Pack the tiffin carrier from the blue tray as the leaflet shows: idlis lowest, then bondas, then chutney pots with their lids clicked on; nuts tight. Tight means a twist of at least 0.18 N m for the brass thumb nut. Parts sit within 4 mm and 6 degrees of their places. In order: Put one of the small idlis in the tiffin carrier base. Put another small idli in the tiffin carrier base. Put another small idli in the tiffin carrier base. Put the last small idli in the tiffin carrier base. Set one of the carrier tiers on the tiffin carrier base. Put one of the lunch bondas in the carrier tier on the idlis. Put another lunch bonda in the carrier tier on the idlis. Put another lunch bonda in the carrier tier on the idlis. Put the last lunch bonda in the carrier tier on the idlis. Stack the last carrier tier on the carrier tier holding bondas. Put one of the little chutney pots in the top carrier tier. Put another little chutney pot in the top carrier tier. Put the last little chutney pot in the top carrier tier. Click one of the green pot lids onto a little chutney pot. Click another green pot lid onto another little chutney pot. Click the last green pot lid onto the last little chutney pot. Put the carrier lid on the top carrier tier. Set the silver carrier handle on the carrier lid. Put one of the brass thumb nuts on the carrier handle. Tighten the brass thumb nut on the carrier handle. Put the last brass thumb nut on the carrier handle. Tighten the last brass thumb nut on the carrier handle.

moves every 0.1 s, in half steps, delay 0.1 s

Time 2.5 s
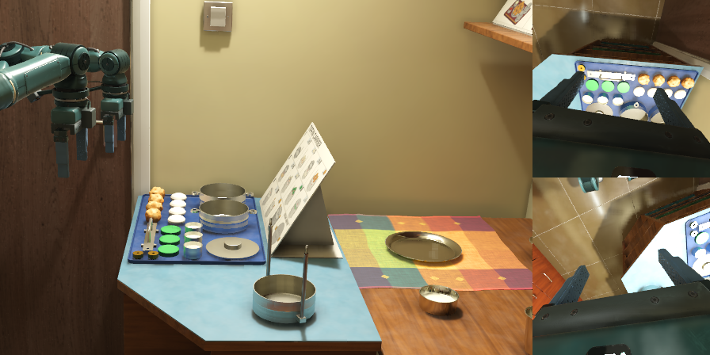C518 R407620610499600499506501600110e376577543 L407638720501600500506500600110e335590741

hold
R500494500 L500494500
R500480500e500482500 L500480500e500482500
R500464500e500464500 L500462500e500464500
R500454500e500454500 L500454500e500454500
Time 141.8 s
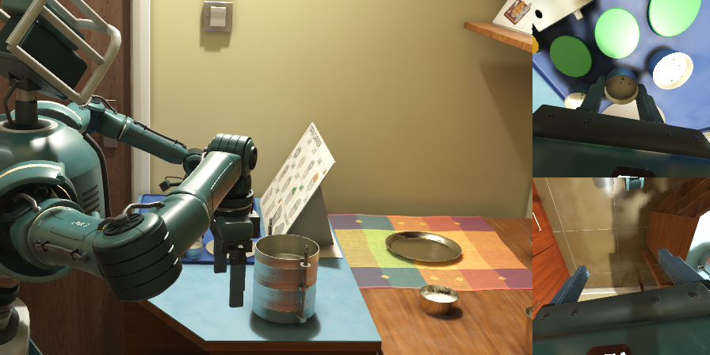C518 R491637518500600500474500596110e468593447 L461695708501600501551499586047e391611695

L520418465
L536426445500498502500
L548440430
L551448421
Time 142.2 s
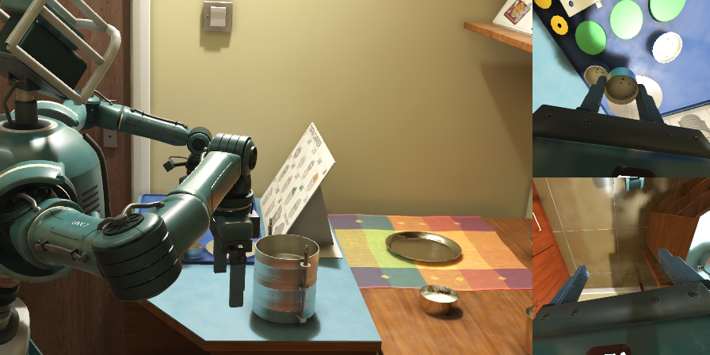C518 R491637518500600500474500596110e468593447 L466679700501600501551499586047e394608695

L551448419498498500500e548478494
L551448421
L553448421500498500500
L553450419
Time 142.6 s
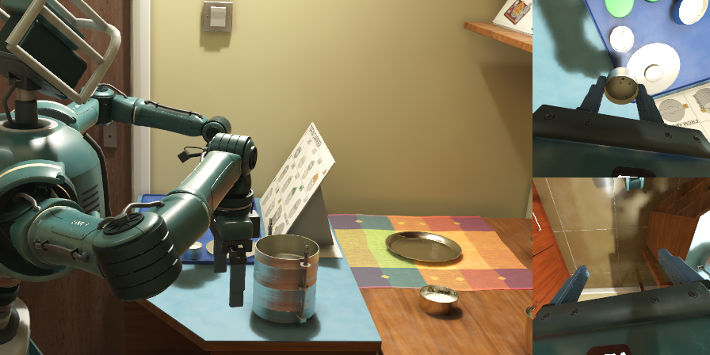C518 R491637518500600500474500596110e468593447 L478668683500600500550500587047e405604693

L551450419
L551448421e566472476
L553448421500498498500e565470472
L553448421e568470466
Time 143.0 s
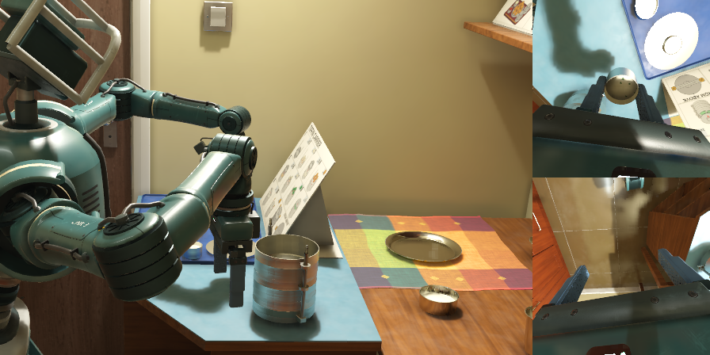C518 R491637518500600500474500596110e468593447 L489657666500600500549499587047e420599689

L553452419500498500500e566472462
L552460417e569476455
L554472415500498500500e570480449
L556490415e570490445
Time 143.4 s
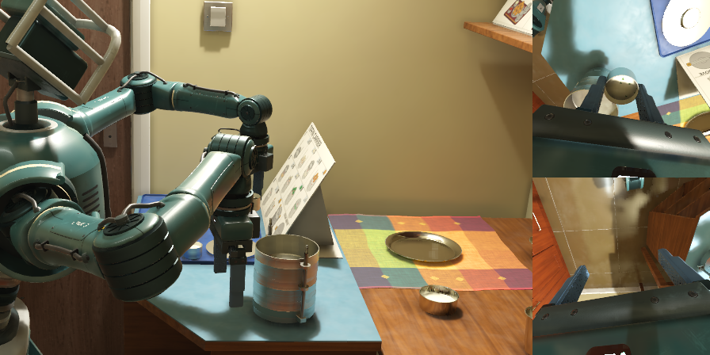C518 R491637518500600500474500596110e468593447 L501647649500600501548499588047e435593679

L555508419e566498444
L541530437
L525544461500498498500
L512542482
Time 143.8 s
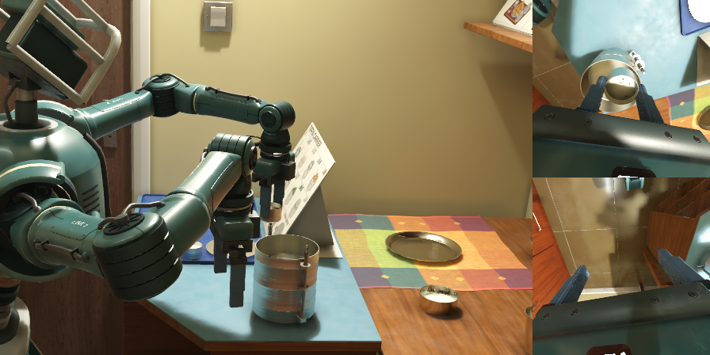C518 R491637518500600500474500596110e468593447 L511651633500600501547499588047e446595670

L505530493
L502514498
hold
hold
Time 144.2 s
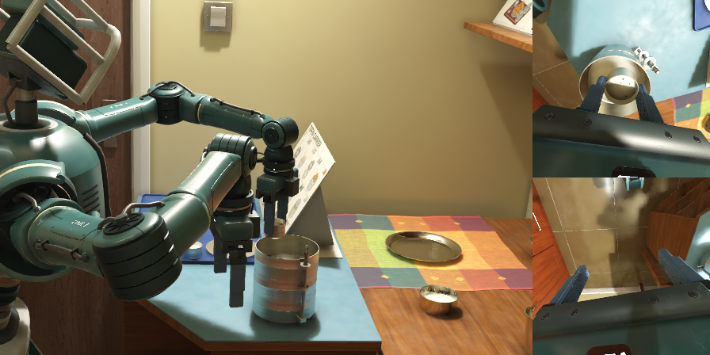C518 R491637518500600500474500596110e468593447 L512656632501600501546499589047e447597670

L500500500
L500504500
L500520500498500500500
L498538500
L498552502
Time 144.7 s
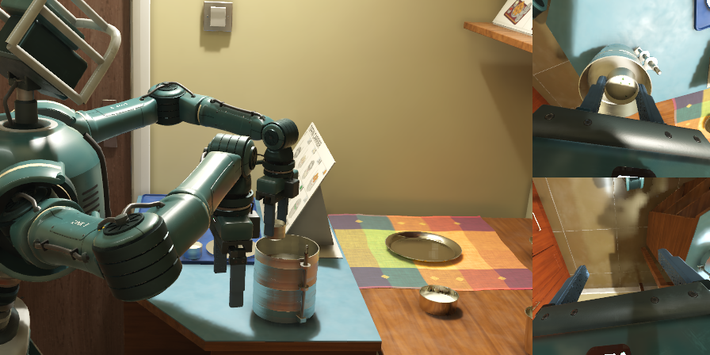C518 R491637518500600500474500596110e468593447 L512659632501600500547500589047e447599670

L500554502e500520502
L500546502e502516500
L500532500e500510500
L500522498
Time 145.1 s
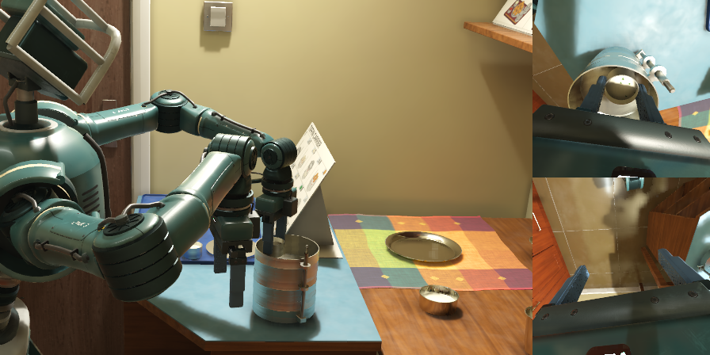C518 R491637518500600500474500596110e468593447 L512669632501600500546500589047e448603670

L500516500
L500510500
hold
hold
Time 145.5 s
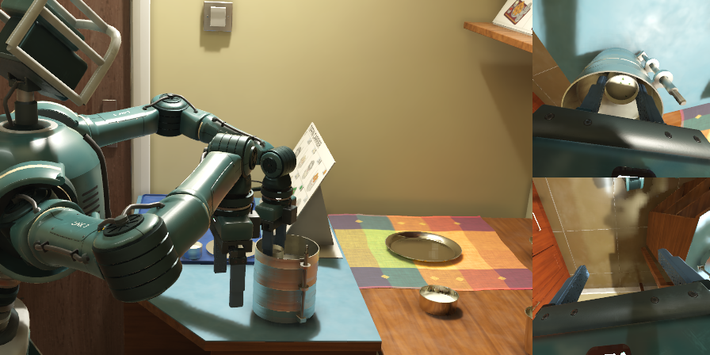C518 R491637518500600500474500596110e468593447 L512672632501600500546500589047e448604670

L500500500500500500510
L500500500500500500508
hold
hold
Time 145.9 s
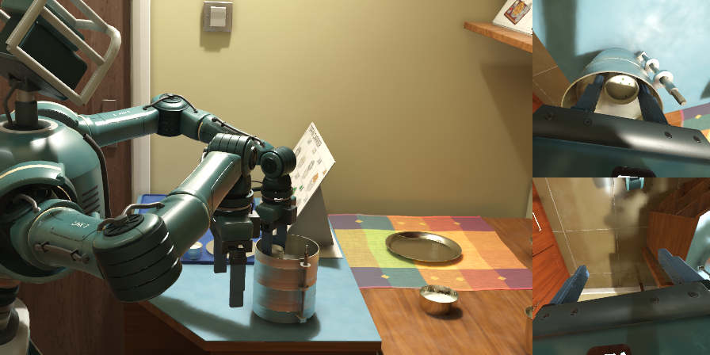C518 R491637518500600500474500596110e468593447 L512672632501600500546500589055e448604670

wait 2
L500478500
L500452500
L500422500
L495408505500498500500
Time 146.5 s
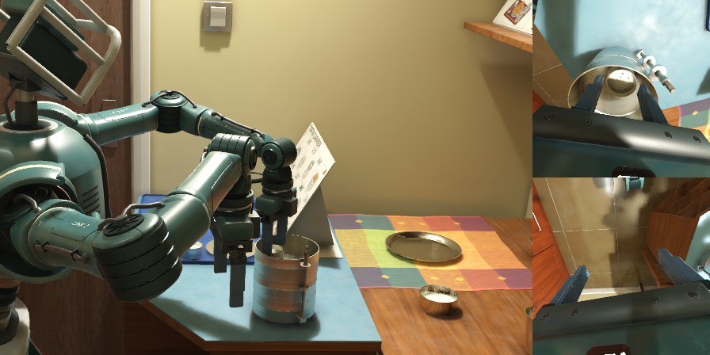C518 R491637518500600500474500596110e468593447 L512663632501600500546500589055e447600670

L477418527500492500500e470458522
L458442551500484500500
L444476571500480500500
L437506578498476502500
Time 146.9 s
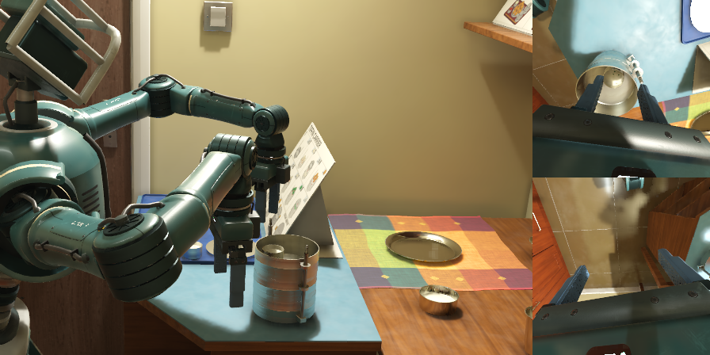C518 R491637518500600500474500596110e468593447 L504650641502600500538499593055e438594678

L437530580500474502500
L439542578500476502500
L439546576500476500500e426520541
L439548576500476500500e426518535
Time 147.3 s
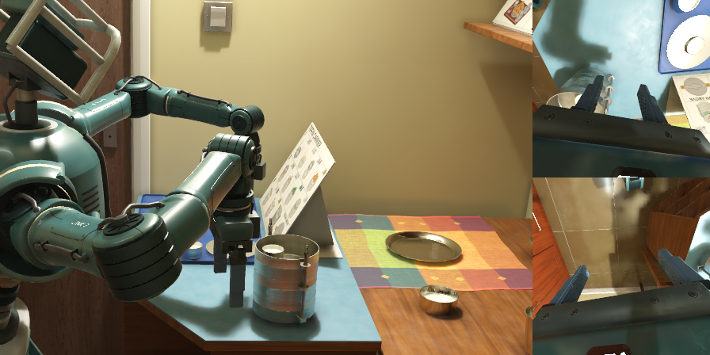C518 R491637518500600500474500596110e468593447 L490658658501600500520500598055e421599688

L438548574500476500500
L440548574500476502500
L439548576500474502500
L441548576500474500500
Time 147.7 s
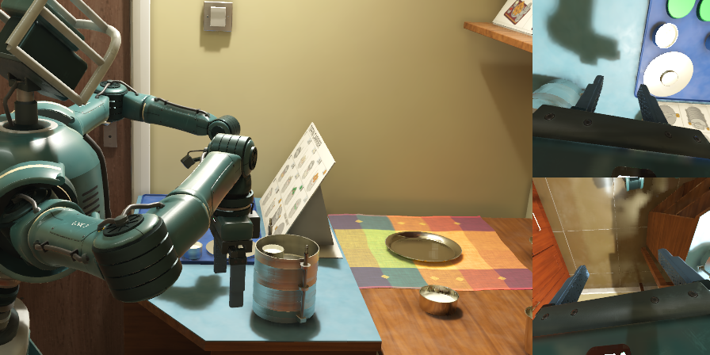C518 R491637518500600500474500596110e468593447 L477668674500600500501500600055e405604693

L440548574500476500500
L442548569500478500500
L455544558500482500500
L465542545500486502500
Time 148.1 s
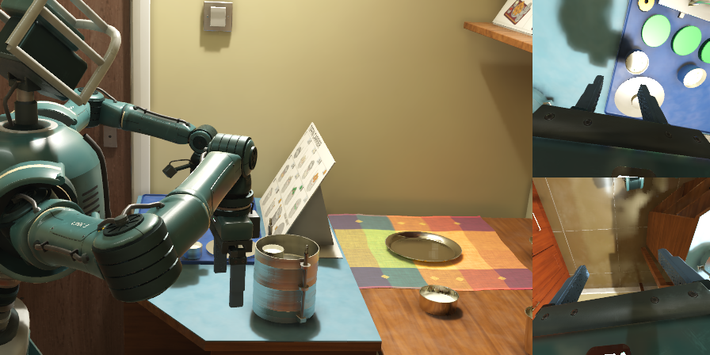C518 R491637518500600500474500596110e468593447 L465678688501600499485501599055e392609695

L479534527502490502500
L490524515
L495512505
hold
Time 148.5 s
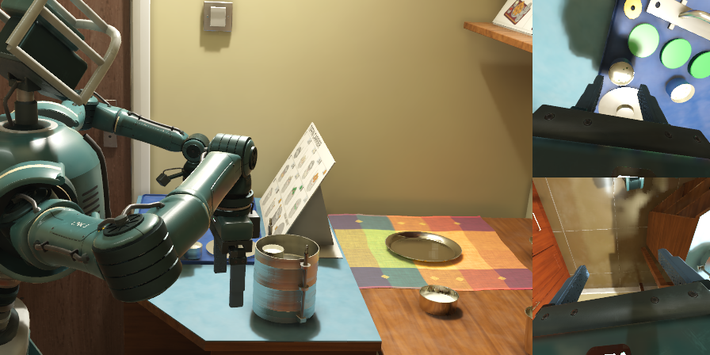C518 R491637518500600500474500596110e468593447 L462684692500600500481500598055e389610695

hold
hold
L502522500500500500505
L502544498e514502502
L500556498e516502500
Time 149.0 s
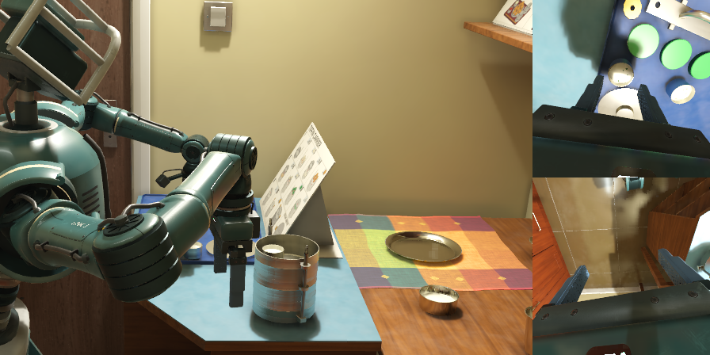C518 R491637518500600500474500596110e468593447 L462687692500600500481500598060e391610695

L500550500e516504500
L500540500
L500526500
L500514500
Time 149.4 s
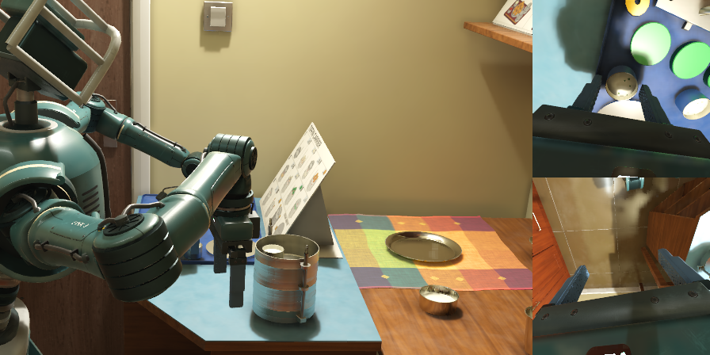C518 R491637518500600500474500596110e468593447 L462697692500600500481500598060e394611695

hold
hold
hold
L500500500500500498460
